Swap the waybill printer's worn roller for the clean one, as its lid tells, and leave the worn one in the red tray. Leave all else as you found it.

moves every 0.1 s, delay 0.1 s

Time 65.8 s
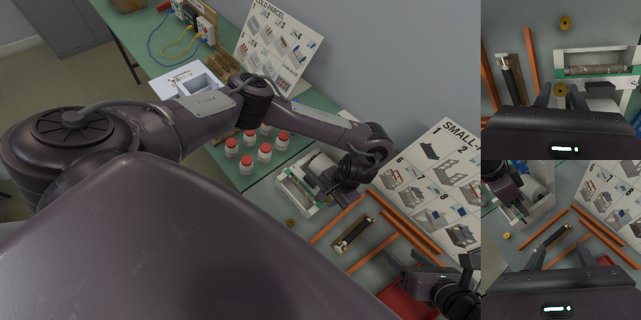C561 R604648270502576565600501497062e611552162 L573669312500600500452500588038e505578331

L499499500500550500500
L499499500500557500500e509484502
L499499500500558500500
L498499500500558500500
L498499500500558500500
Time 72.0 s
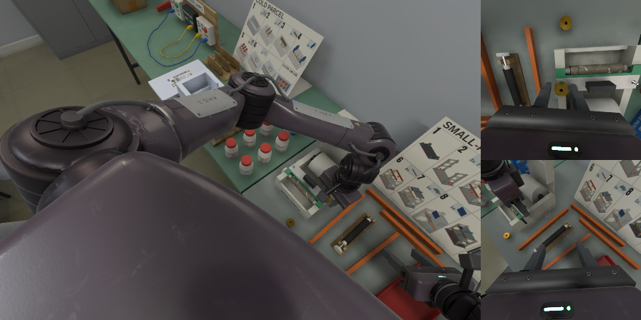C561 R604648270502576565600501497062e611552162 L573668312500600500452500588038e506577331

hold
L499500500500525500500
L499500499500550500500
L499499499500557499500e507484503
L498499500500558500500
L498499501500558500500
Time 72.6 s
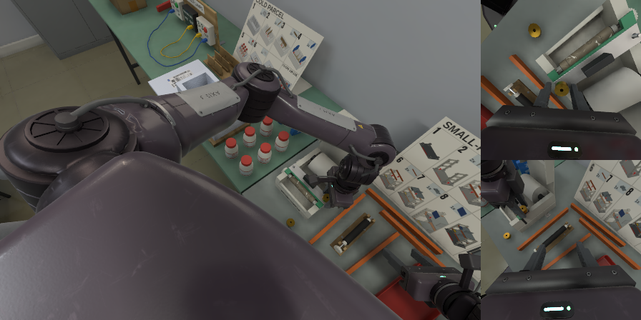C561 R604648270502576565600501497062e611552162 L573668312500600500521500598038e507573332

L498499500500557500500
L498499500500557500500
L498499500500558500500e510483498
L499499499500558500500
L499499500500558500500
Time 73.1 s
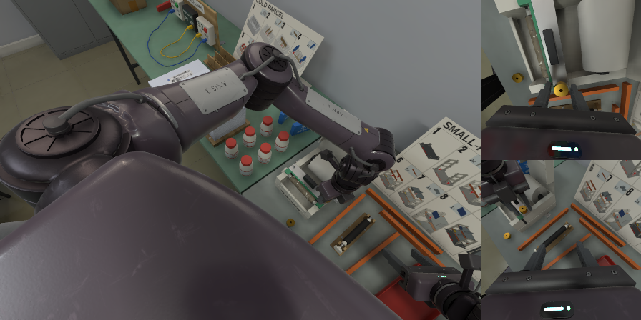C561 R604648270502576565600501497062e611552162 L573669312500600500594500535038e511564332

L498499500500558500500
L498499500500557500500e510483495
L498499500500557500500
L499499500500558500500
L499499500499558500500
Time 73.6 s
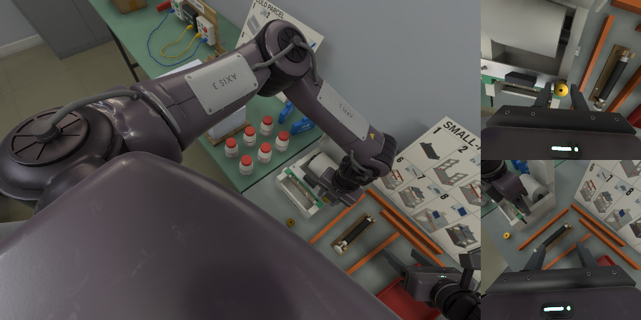C561 R604648270502576565600501497062e611552162 L573668312500600500572500431038e516554330

L498499500499557500500e506489494
L498499500500557499500e503497498
L498500499500558499500e502501499
L498500500500558500500e501501498
L499499500500557500500e501501498
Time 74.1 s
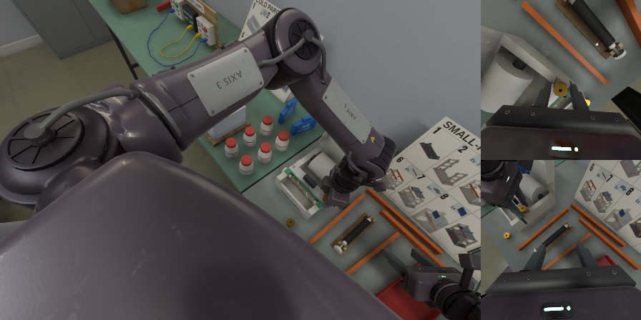C561 R604648270502576565600501497062e611552162 L573668312500600500459500409038e518550329

L499499500500557500500e501503499
L498500500500554500462e501500498
L498499500500533500500
L499499500500511500500
hold
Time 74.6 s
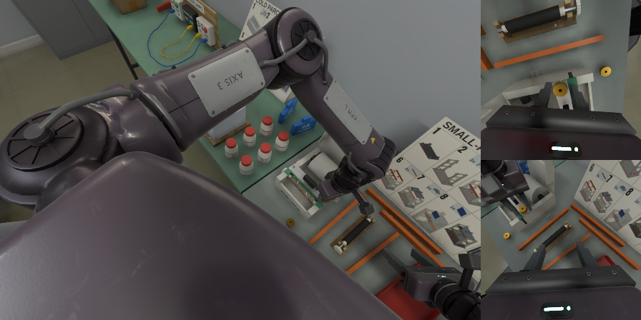C561 R604648270502576565600501497062e611552162 L573669312500600500405500470038e519549328

hold
hold
hold
hold
L498499500500496500500
L498499500500475500500
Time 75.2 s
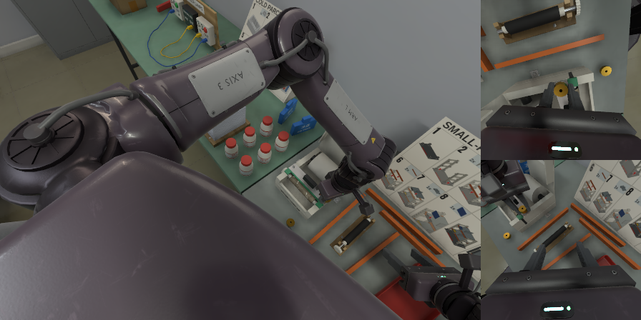C561 R604648270502576565600501497062e611552162 L573669312500600500405500470026e519549328

L498499500500453500500
L498499500500444500500
L498499500500443500500
L498499500500443500500
L498499500500442500500
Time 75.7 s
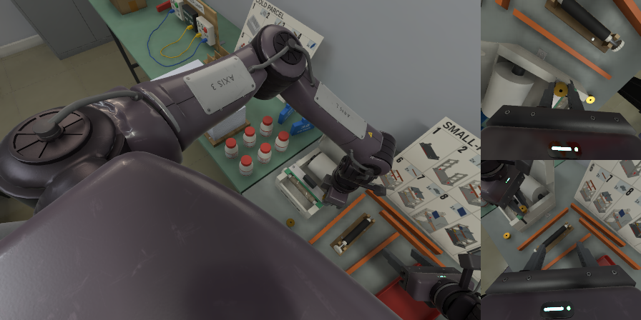C561 R604648270502576565600501497062e611552162 L573669312500600500467500406025e514557331

L498499500500442500500
L498499500500443500500
L498499500500442500500
L498499500500442500500
L498499500500443500500
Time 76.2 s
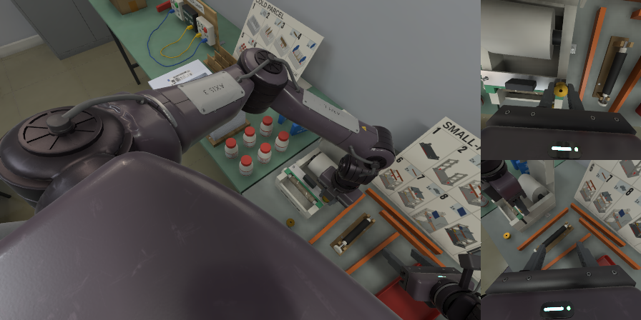C561 R604648270502576565600501497062e611552162 L573669312500600500562500421025e509567333

L498499500500442500500
L498500500500442500500
L498499500500442500500
L498499500500442500500e498510496
L498498500500443500500e501503498
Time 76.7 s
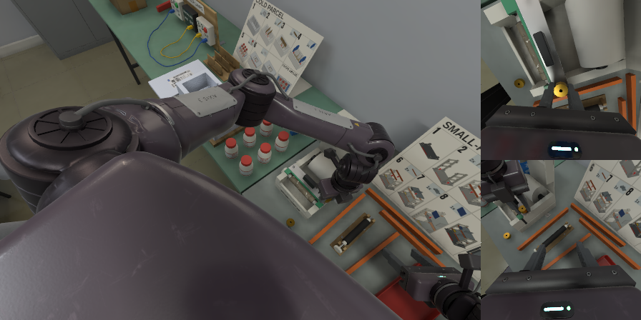C561 R604648270502576565600501497062e611552162 L573669312500600500598500521025e506576332

L498498500500443500500e503498499
L498497500500442500500e503498499
L498497500500442500500e503498499
L498496499500443500500e503497499
L498497500500442500500e504495500
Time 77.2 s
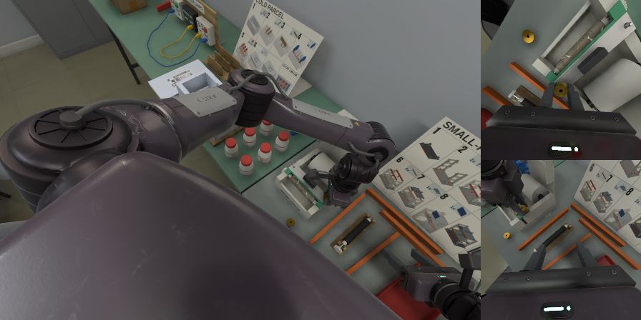C561 R604648270502576565600501497062e611552162 L573668312500600500514500599025e505576332

L499498500500446500500e503498499
L499498500500467500500
L498499499500489500500
hold
hold
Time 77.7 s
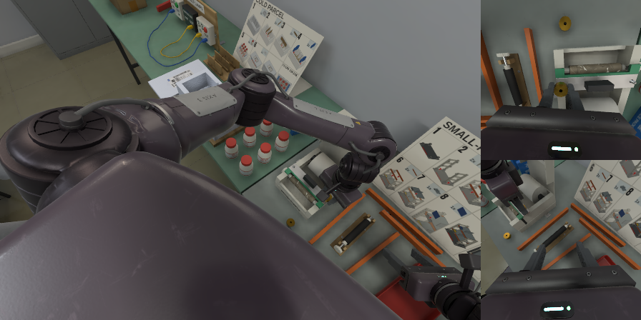C561 R604648270502576565600501497062e611552162 L573667312500600500452500588025e506576332

L499492500e504492501
L498486500500503500500e505482505
L497482500500518500500e506474507
L494481500499533500500e503474508
L486486503499539500500e494480511
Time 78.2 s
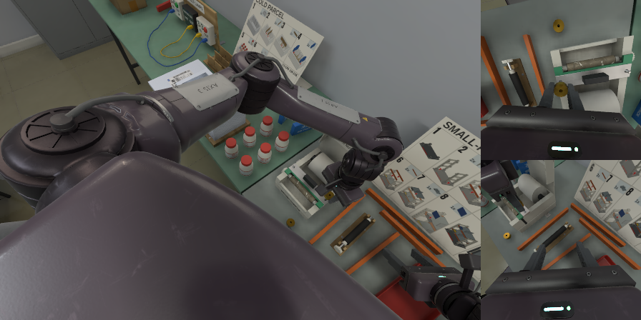C561 R604648270502576565600501497062e611552162 L573661312500600500470500596025e507569334

L476494505500540499500e485486515
L463499507500541499500
L452501509500541500500
L447503510500540500500
L447504510500540500500
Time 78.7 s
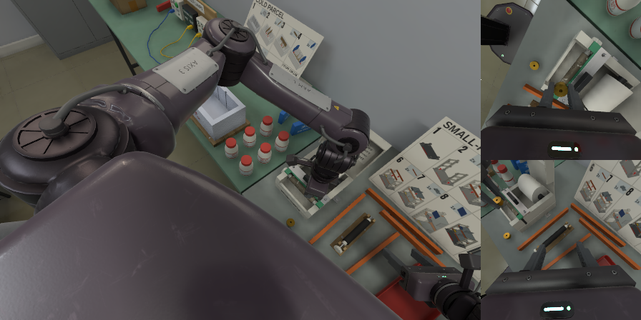C561 R604648270502576565600501497062e611552162 L557659315500600500539500592025e495560344

L448504509500541500500
L450506509500541500500
L456518508500541500500
L466532507500541500500
L481542503500540500500
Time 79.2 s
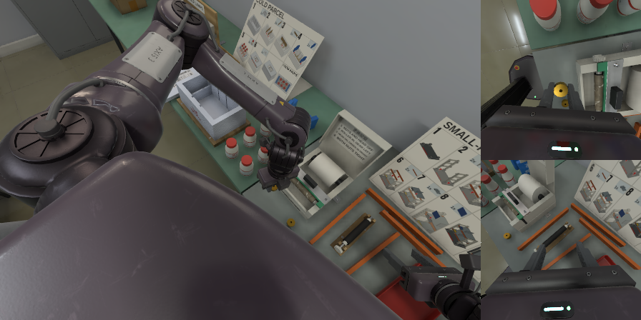C561 R605648269502576565600500497062e611552162 L529667321500600499596500529025e474556351

L494546501501538500500
L499538500501524500500e509524493
L500525500e502519495
L498516499500501499500
L498509499500500499513
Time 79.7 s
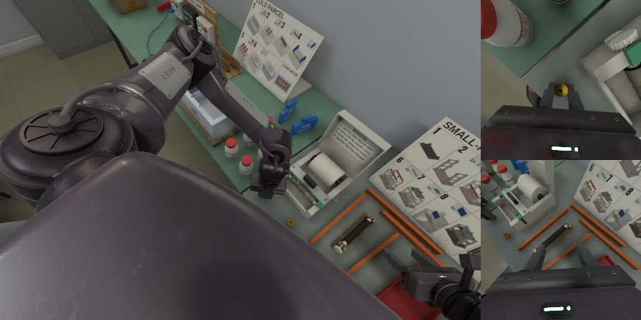C561 R605648269502576565600501497062e611552162 L525686321499600500599501486025e476566348

L499504500
hold
hold
hold
hold
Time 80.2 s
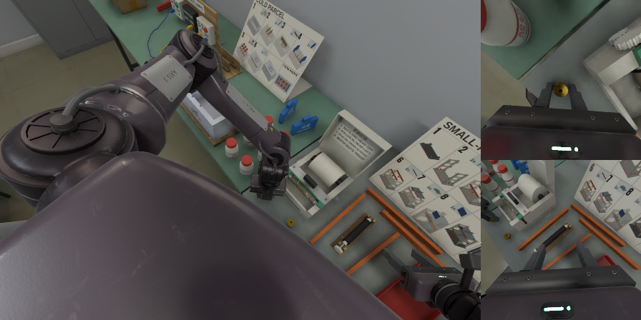C561 R605648269502576565600501497062e611552162 L526688321500600500599500486038e477568348

hold
hold
L498491500
L499481500500502499507
L500471501503507496500
L501464502507514493516
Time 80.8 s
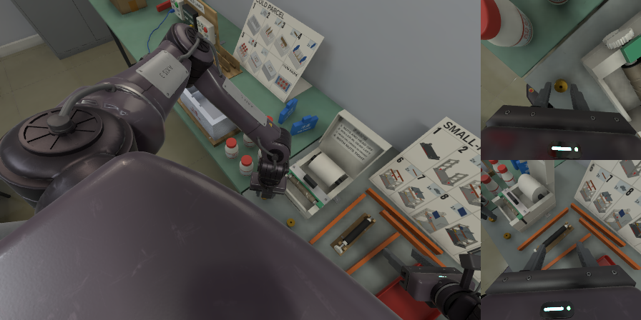C561 R605648269502576565600501497062e611552162 L526683321502600500599498483038e475566349

L503463502510519490500
L505466502511521489510e476486503
L512472502513521490500e483493502
L521478502514519490500e498494501
L531486503515517490500e512497500
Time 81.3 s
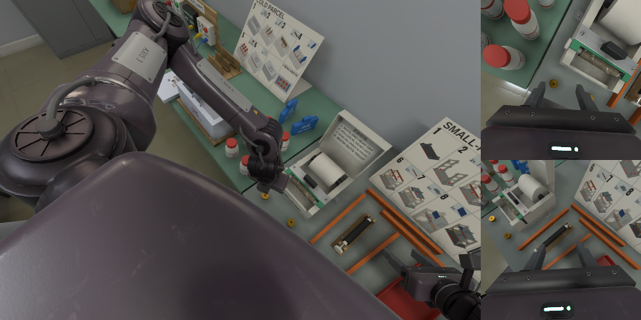C561 R605648269502576565600500497062e612552162 L531665323523596517584489447061e465556351

L539492503516516490504
L542494502516515490500e521509496
L542495502516513491500e520511497
L538500503514511492500e526507495
L532506505511509494500e525507494
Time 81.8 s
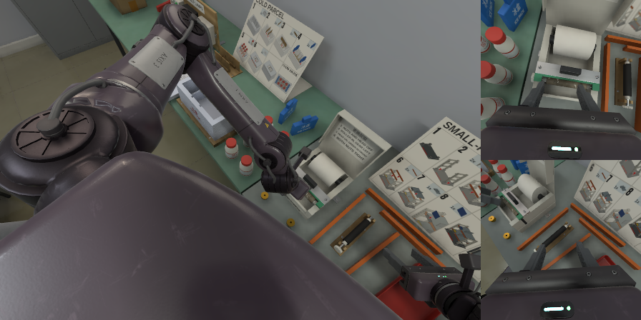C561 R605648270502576565600501497062e611552162 L550661324544583533566495425065e474559350

L523509507507505496500e514511495
L514511506e507511496
L508511505
L505509505500500499460
L502505503500500500460
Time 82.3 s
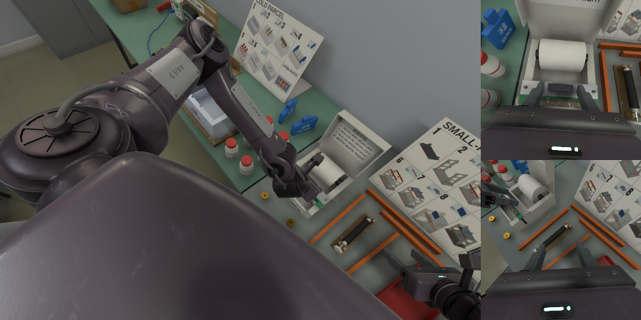C561 R605648269502576565600501497062e611552162 L563666327552577538559500419065e482563348

L500501500500500500460
hold
L498499500500500500460
L499499500500500500490
L499499500500500499490
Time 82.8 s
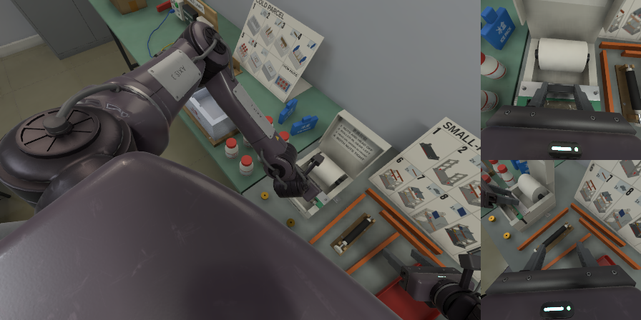C561 R605648269502576565600501497062e611552162 L563668328552577538559500419049e483564347

L499499499500500499490
hold
hold
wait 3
L498493500
L498486500
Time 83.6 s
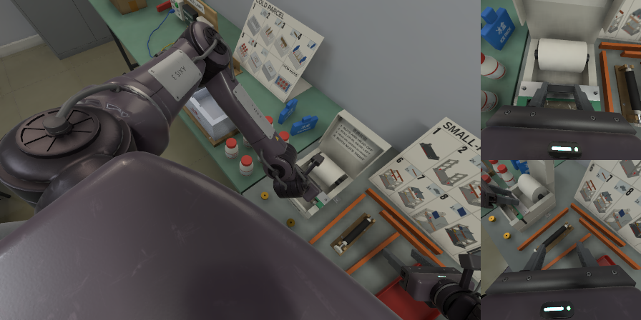C561 R605648269502576565600501497062e611552162 L564668328552576538559500419049e483564347

L499482501
L498480500
L498479501
R498499500500500500497 L498480503
R493499505500498499500 L496483507
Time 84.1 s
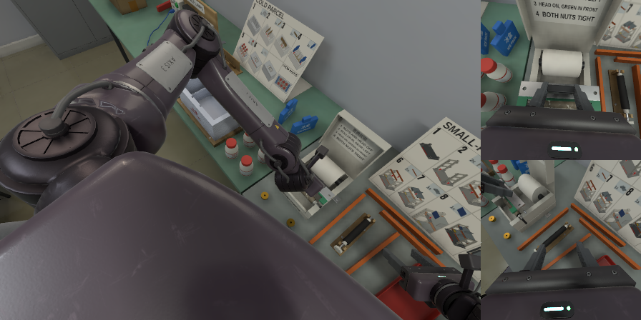C561 R605648269502576565600501497062e611552162 L563657328553576538559500419049e479560349

R486499513499494498500 L493486513
R475500525499489496500 L488491524
R466500534499485495491 L482496535
R460500539499483494500 L479497544e463491503
R458499541500482493495 L477496548500500500500e456498500
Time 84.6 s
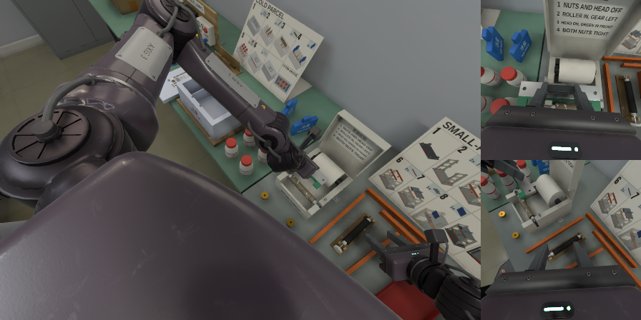C561 R592648282494577563599495516049e616555173 L557652341552576538559500419049e468554352

R457500541501482494500 L476497548e461499497
R458500541501482494495 L476497548e465500495
R459502540502482494500e502508560 L477496549e470500494
R461506539502483495500 L477497548
R468514534502487497500 L479496546
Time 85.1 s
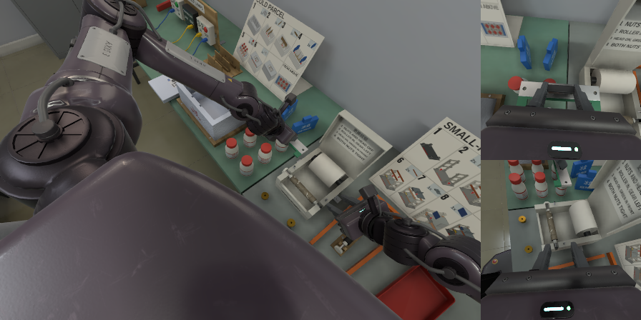C561 R570649305482577561586482548039e622561203 L545650369552576538559500419049e447553349

R477522527501492498500 L481496541
R486525520501496499500 L486497529
R492526513501498500497 L491498517
R496522508501499500497 L496498506
R498516505500500500497
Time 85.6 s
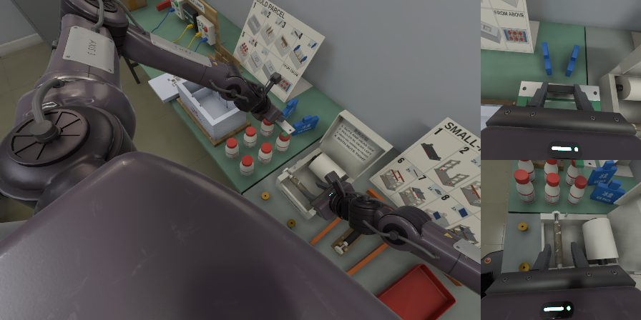C561 R560662318477577559579479558039e616569222 L537650386552576538559500419049e440551347

R499509502500500500497
hold
hold
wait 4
R500499498
R501499497 L501498498
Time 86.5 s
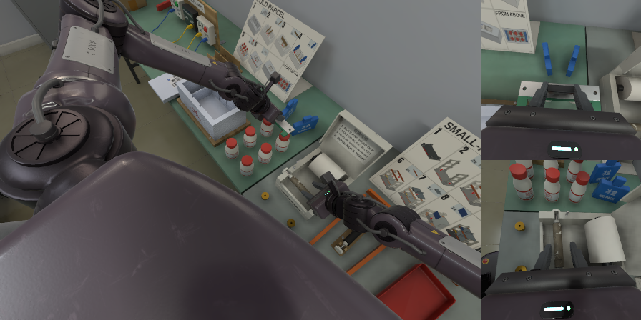C561 R560665320477577559579479558036e614572225 L537650386552576538559500419049e440551347

R502499497
L501498498
hold
hold
R500501498
R500505499
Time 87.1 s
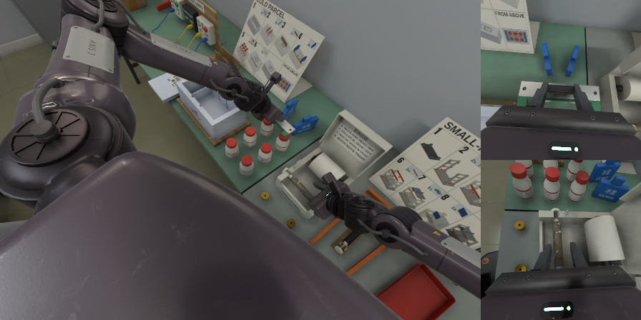C561 R560665319477577559579479558036e615572225 L538650386552576538559500419049e440551347

R499510499
R499515499
R500518499501501500500
R500516499
R500511499
